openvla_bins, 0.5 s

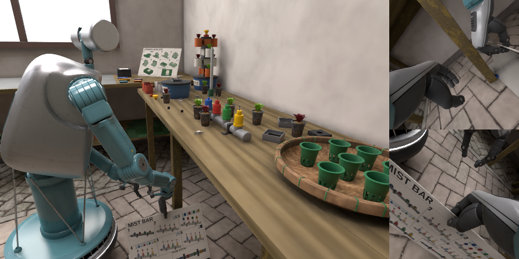R -155 452 1205, 15 99 -3, -36 8 93, 0, tips 14 39 123, 22 51 125, 6 51 125. L -286 368 1312, 14 90 42, -85 33 -41, 33, tips 15 -23 124, 24 -71 126, 6 -71 126. Base. Camera 1078, 1 -94 -34

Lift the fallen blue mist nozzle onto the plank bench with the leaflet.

133 125 134 128 128 128 0 128 128 128 128 128 128 128 129 129 128 128 128 128 128 128 90 128 128 128 128 128 128 128 128 128 128 128 128
